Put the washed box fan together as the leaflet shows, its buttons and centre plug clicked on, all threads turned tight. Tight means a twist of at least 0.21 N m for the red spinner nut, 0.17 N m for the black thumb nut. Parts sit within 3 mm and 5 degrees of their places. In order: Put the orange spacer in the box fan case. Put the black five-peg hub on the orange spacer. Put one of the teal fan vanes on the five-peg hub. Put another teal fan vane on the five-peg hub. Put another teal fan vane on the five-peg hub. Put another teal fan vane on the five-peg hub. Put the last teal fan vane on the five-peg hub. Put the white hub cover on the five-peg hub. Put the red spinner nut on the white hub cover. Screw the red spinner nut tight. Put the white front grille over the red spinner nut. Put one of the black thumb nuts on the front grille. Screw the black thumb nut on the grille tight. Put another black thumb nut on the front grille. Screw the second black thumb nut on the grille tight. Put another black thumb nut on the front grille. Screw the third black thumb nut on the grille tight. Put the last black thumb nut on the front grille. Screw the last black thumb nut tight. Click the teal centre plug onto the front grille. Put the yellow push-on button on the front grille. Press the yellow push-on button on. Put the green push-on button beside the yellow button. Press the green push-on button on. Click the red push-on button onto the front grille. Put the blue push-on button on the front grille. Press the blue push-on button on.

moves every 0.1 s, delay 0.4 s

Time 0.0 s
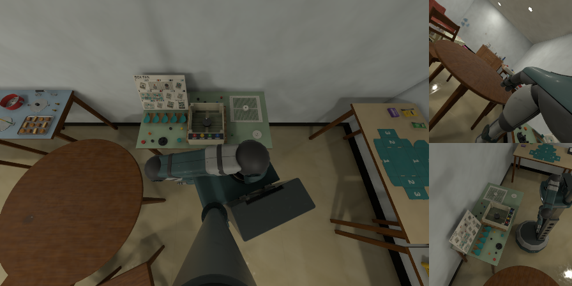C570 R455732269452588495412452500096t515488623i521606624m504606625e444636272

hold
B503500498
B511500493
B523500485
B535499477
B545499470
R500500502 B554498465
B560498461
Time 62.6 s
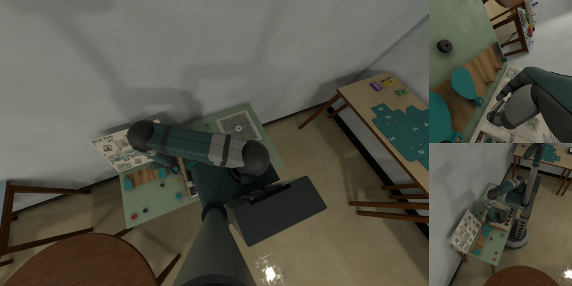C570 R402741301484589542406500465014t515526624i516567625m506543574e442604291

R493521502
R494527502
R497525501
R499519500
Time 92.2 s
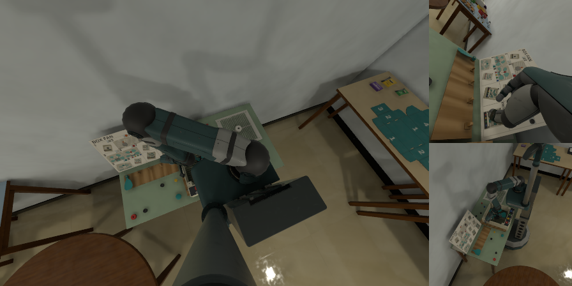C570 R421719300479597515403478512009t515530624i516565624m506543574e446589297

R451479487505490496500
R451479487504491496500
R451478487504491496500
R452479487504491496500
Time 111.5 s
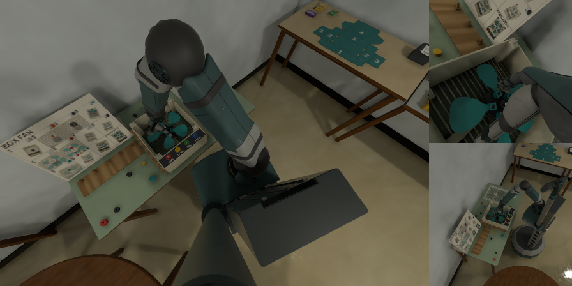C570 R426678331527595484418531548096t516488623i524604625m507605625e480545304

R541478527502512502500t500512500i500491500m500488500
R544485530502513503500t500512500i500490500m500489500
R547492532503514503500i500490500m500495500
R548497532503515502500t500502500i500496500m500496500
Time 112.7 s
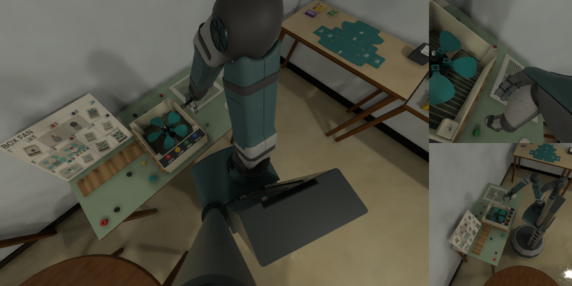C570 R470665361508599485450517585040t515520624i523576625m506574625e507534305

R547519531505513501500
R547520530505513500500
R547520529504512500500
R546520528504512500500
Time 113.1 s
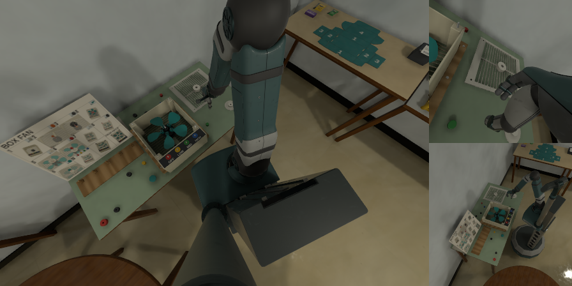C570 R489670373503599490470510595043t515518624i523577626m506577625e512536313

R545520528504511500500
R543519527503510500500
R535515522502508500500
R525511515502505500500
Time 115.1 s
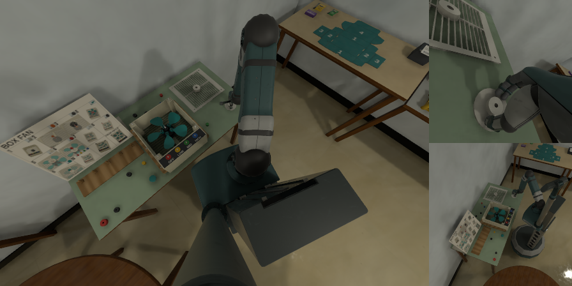C570 R523705397500600500502500600043t515518624i523576626m506577625e526566348

Rm500496500
Rt500504500i500494499m500496500
Rm500496500
Rt500504500i500495500m500496500
Rt500504500i500497500m500496500
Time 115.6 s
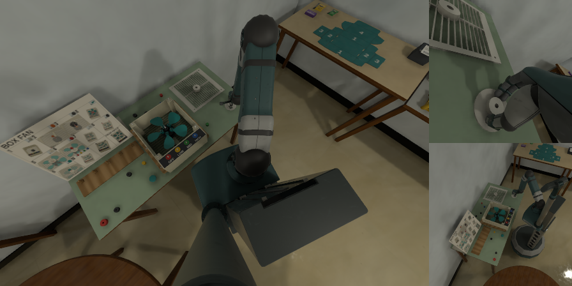C570 R523705397500600500502500600037t515521624i523573626m506573625e526566348

Rt500504500i500501500m500496500
Rt500499500m500496500
Rt500504499i500498500m500499500
Rt501512497i500494499m500496498
Rt501519495i499491498m500494497
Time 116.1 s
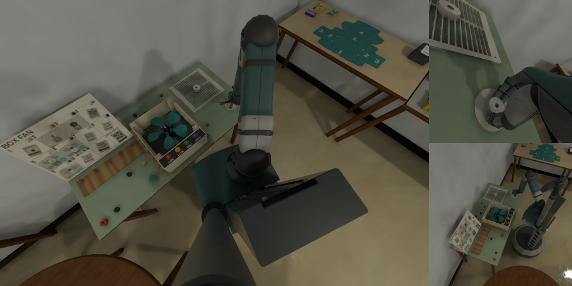C570 R523705397500600500502500600028t515524624i524567625m506568625e526566348

R501499500i499492498m500493497
R501493500t501517495i499491498m500492497
R500485500
R500482500
R500484500t501514497i499493498m499493498
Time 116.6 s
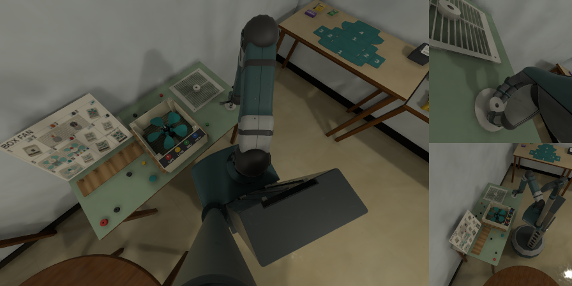C570 R523705397500600500502500600025t515526624i524566625m506567625e526566348

R500490500t501511498i499494499m499494499
Rm499494498
hold
hold
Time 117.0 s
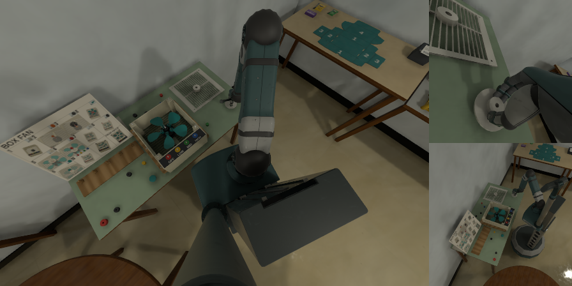C570 R523699397500600500502500600025t515527624i524566625m507567625e526562346

R490495495500497500500
R478489488500494500500
R467483481500492500500
R459479478500490500500
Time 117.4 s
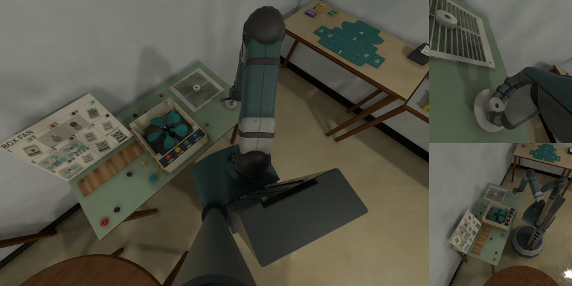C570 R523698397500600500502500600025t515526624i524566626m506567625e526560344

R455477476500488500500t501513497i499494498
R454476475500488500500t502515496i499493498m500494498
R453476475500488500500t502517495m500493497
R453477475499487500500t502518495i498492497
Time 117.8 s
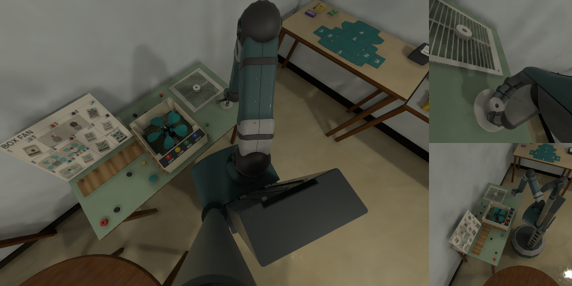C570 R513692391500600500493500600025t515526624i524566626m506567625e522556340

R452479475499487500500m500492497
R450480474500486501500
R450483473500486501500
R449486473499485500500
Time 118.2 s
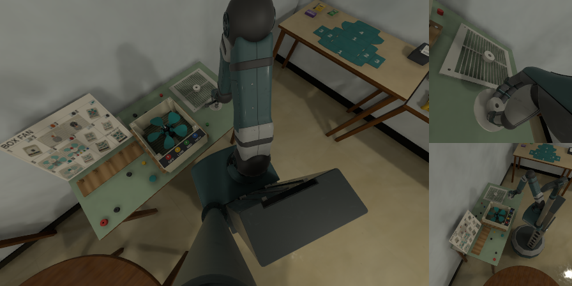C570 R495682381500600501475500597025t515526624i524566625m506567625e513547330

R448490472499485500500
R447493472500485501500
R447496471500485501500
R447499471500485501500
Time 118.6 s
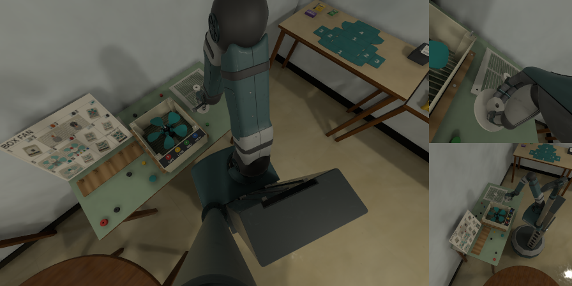C570 R476675370500600500456500590025t515526624i523566625m506567625e506540318

R447500471499485501500
R447500471499486500500
R448502472499487501500
R452505473500488501500
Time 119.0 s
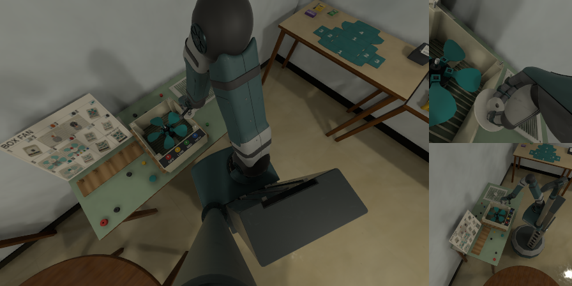C570 R455672359500600500437500578025t515526624i523566625m506567625e499539311

R463508478500491501500
R474510485500494501500
R486507492
R495503496500499500500t500511498i500494499m500495499
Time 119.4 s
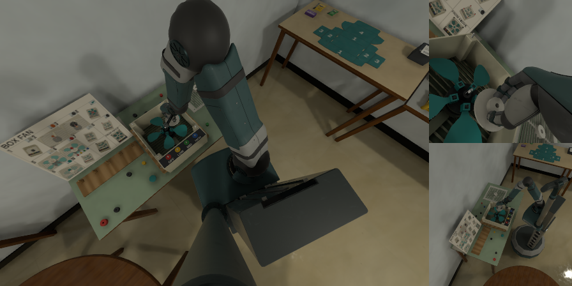C570 R434673348500600500423500564025t515526624i523566625m506567625e490541307

hold
Rt500511497
R499501500m500494498
R499504500
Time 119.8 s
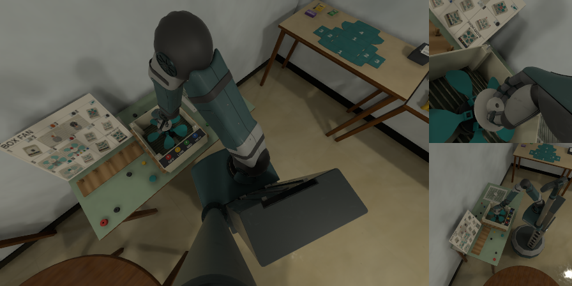C570 R426676342500600500418500558025t515526624i523566625m506567625e484544306

R499507500
R499507500500500500500
R500506500
R500505500
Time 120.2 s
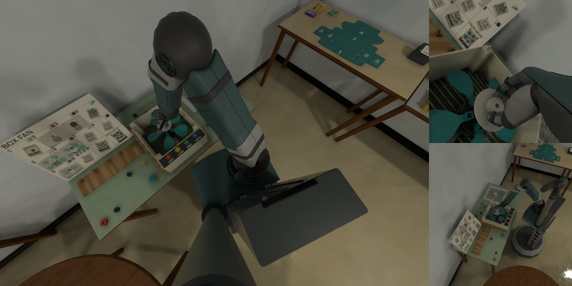C570 R425676342500600500418500557025t515526624i524566625m506567625e483544306

R500505500
R500505500
R501507500t502514497m500494498
R501507500t503516496i498493498
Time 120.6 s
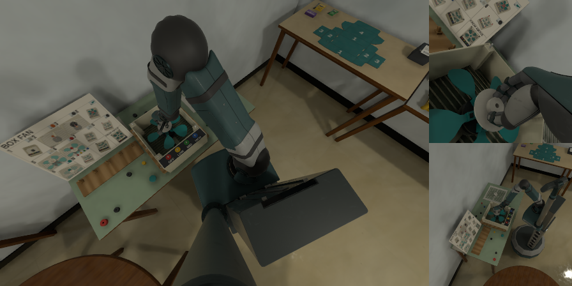C570 R425679342500600500418500557025t515526624i524566625m506567625e481546307

Rt503518495m500493497
Rt502518495i499493498
Rt502519495i499492498
R501505500m500493498
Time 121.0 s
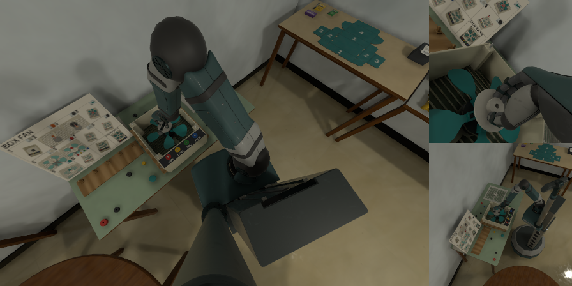C570 R424679342499600500418499557025t514525624i524565625m506566625e480547308

R501497500
R501489500
R501488500
hold
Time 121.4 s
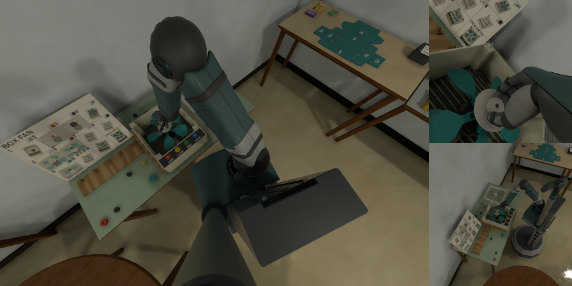C570 R424679342499600500418499557025t514526624i524565625m506566624e480547308

Rt501512497i499494498m500494498
hold
R500500500
R500504499i499494499
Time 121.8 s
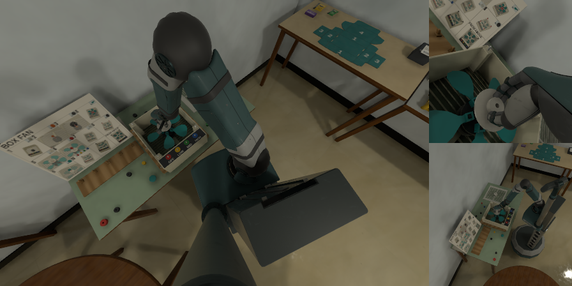C570 R425676342500600500418500557025t515526624i524566625m506567625e483544306

R499508499
R499508499
R499506499
R500504499
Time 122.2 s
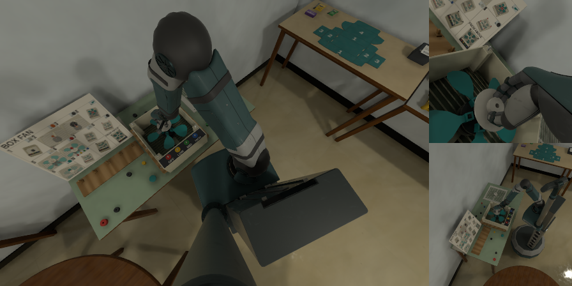C570 R425676342500600500418500557025t515526624i524566625m506567625e483544306

R500503500
R501502500
hold
R501500500
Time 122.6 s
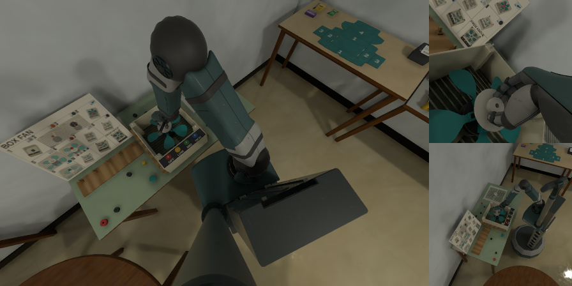C570 R424679342500600500418500557025t515526624i524566625m506567625e481546307

R501499501
R500499502
R499500502
R499500500t500514497i499493498m500493498
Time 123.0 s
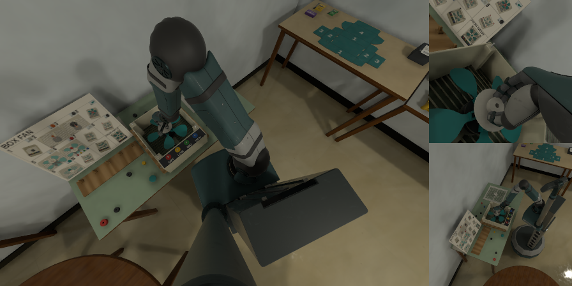C570 R425680342500600500418500557025t515526624i524566625m506567625e480547308

R498500499500499500500t500513497
R499500499t500512497i499494498m500494498
R501500499
hold
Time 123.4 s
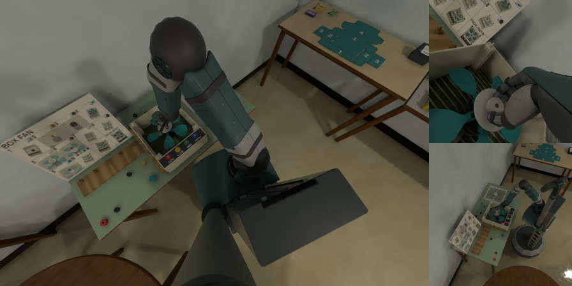C570 R424680342500600500418500557025t515526624i524566625m506567625e480547308

R502499499
R502499500
R502500501500501500500
R501500502t502513497m499493497
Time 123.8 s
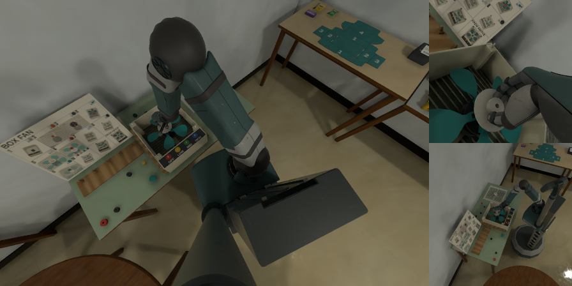C570 R424680341500600500418500557025t514526624i524565625m507567625e480547308

R500500502i499493498
R499500501t502516496i499492498m499492497
Rt501518495i499491498m500491497
R499500500t500515496i499493498m500493498
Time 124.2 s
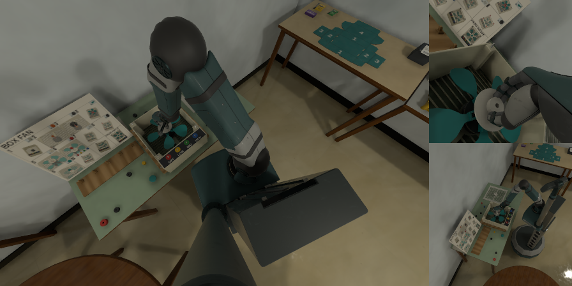C570 R425680342500600500418500557025t514526624i524566625m507567625e481547308

R500501499t500512497i499495498m500494498
R500502499i499495499
R501504500
hold
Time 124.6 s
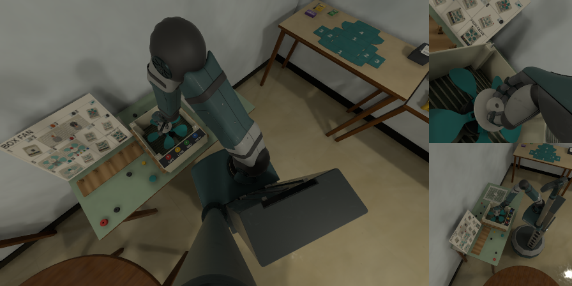C570 R424680342500600500418500557025t515526624i524565625m506566625e480547308

hold
hold
R500504500
R500507500
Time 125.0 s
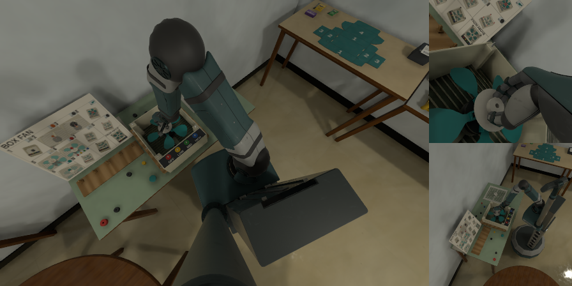C570 R425681342500600500418500557025t514526624i524566625m506567625e480547308

R500509500
R500509500
R500508500t501513497i499494498
R500506500t501510498i499495499m500495499
Rt500503500i500498500m500498500
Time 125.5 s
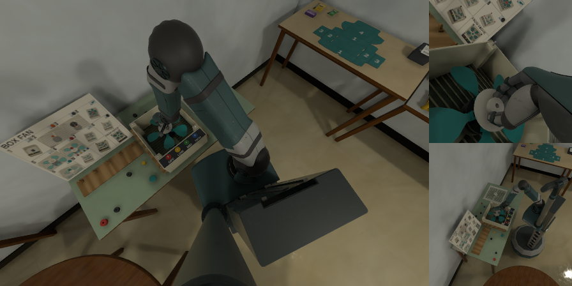C570 R425682342500600500418500557025t514526624i524566625m506567625e479549309

Rt500499500i500501500m500501500
Rt500497500i500503500m500503500
Rt500495500i500506500m500505500
Rt501493500i500510500m500508500
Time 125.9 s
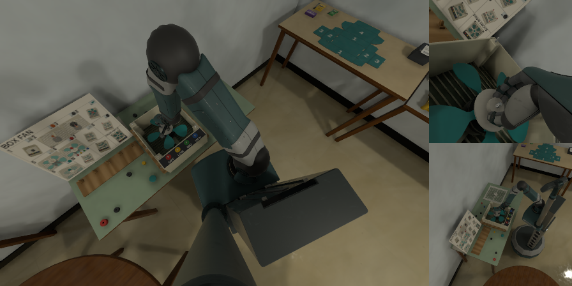C570 R425686342500600500418500557025t514526624i524565625m506567625e477551310

Rt501493500i499510500m500506500
Rt501494500i499508500
Rt501496500i500502500
Ri500498500
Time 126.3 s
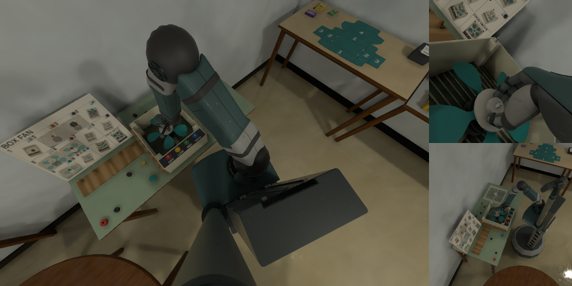C570 R424686342500600500418500557031t514523624i524568625m506570625e476551310

R500498500t500501500
R498488497500499500500t500506500i500499500m500498500
R495478490500497500500t500511499i500497499m500496499
R487477474500493500500t501516497i499495499m500493498
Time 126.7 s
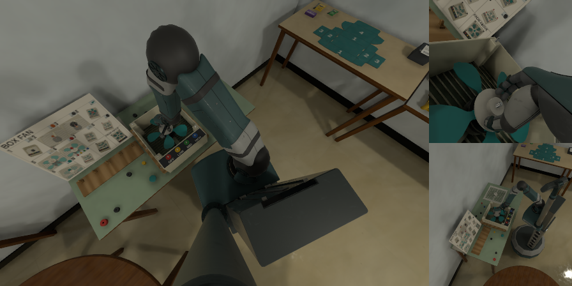C570 R424686342500600500418500557046t515516624i524578625m506575625e476551310

R478482459500489500500t500499500i500499500m500501500
R473486452500487500500
R472487450500486500500
R472489448500486500500
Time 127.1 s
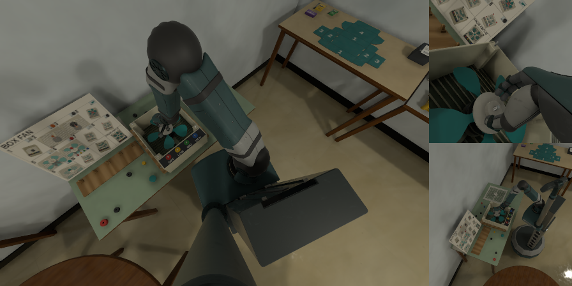C570 R424681340500600500417500556039t515520624i524575625m506574625e479548307

R472491447499487500500
R472494446499487500500
R471496446499487500500
R472499446499487500500
